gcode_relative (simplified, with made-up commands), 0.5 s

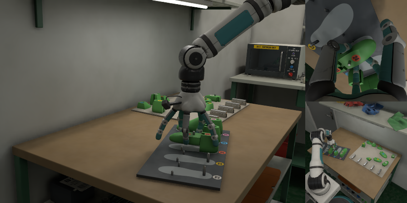R 543 452 47, -1 0 -100, 29 -96 -1, 51, tips 0 -32 147, 89 -29 145, 20 28 146, -20 28 147, -89 -29 145. Base. Camera 135 1314 385, 52 -82 -23, -84 -54 3

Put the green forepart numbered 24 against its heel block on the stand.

G91 G1 X-0.2 Y-0.7 Z-19.0 A0.0 B0.0 C0.0 S36.4
